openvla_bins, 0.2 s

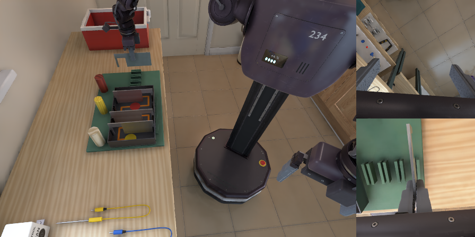R -215 -293 916, -1 59 81, -10 -80 59, 3. L 268 146 383, 0 59 80, 84 43 -32, 110. Base. Camera 1500, 1 -59 -80

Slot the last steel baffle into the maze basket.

131 129 95 128 129 127 0 129 128 128 128 128 128 255 128 128 128
